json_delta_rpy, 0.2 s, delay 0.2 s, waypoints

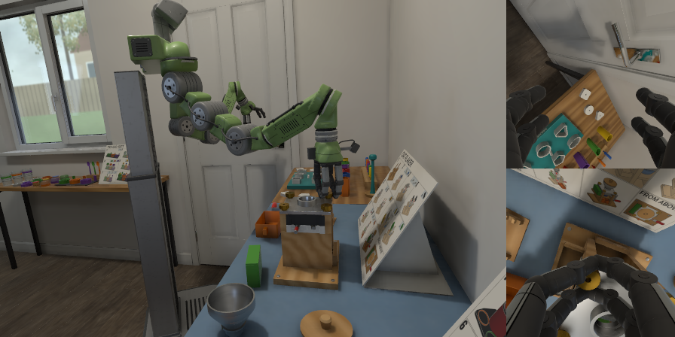R 434 -649 193, 1 0 -100, -11 -99 0, 0, tips 20 2 141, 18 8 148, -18 2 144, -18 -6 147. L 512 429 329, 52 28 -81, 71 38 59, 98, tips 19 57 147, 18 -57 147, -18 -57 147, -18 57 147. Base. Camera 49 -1425 466, 21 95 -21, 97 -24 -8

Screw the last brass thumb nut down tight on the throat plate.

{"right": {"position": {"x": 1.9, "y": 0.7, "z": -0.5}, "rotation": {"roll": -0.6, "pitch": 0.1, "yaw": 28.1}, "grip": 0.28, "thumb": {"thumb_x": -1.0, "thumb_y": -27.6, "thumb_z": 5.1}, "index": {"index_x": 0.0, "index_y": 17.4, "index_z": -0.9}, "middle": {"middle_x": 0.0, "middle_y": 23.4, "middle_z": 3.1}, "ring": {"ring_x": 0.0, "ring_y": -19.4, "ring_z": -0.1}}, "left": {"position": {"x": 0.9, "y": -0.1, "z": -0.4}, "rotation": {"roll": -0.3, "pitch": 0.2, "yaw": 0.0}, "grip": 0.78, "thumb": {"thumb_x": 0.0, "thumb_y": 0.2, "thumb_z": 0.0}, "index": {"index_x": 0.0, "index_y": -0.3, "index_z": 0.0}, "middle": {"middle_x": 0.0, "middle_y": -0.3, "middle_z": 0.0}, "ring": {"ring_x": 0.0, "ring_y": 0.3, "ring_z": 0.0}}}
